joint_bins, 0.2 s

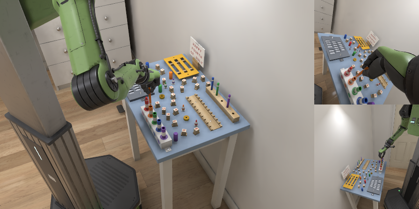R joints -53 41 125 -29 40, 239 -274 192, 9 4 -100, 99 6 9, 0, tips 15 39 124, 24 56 126, 6 52 126, -10 41 61. Torso joints 927. Base. Camera -436 -815 927, 58 44 -69, 57 -82 -4

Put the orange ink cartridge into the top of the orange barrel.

133 119 131 113 124 1 128 128 128 128 128 128 128 128 128 128 128 128 128 128 128 128
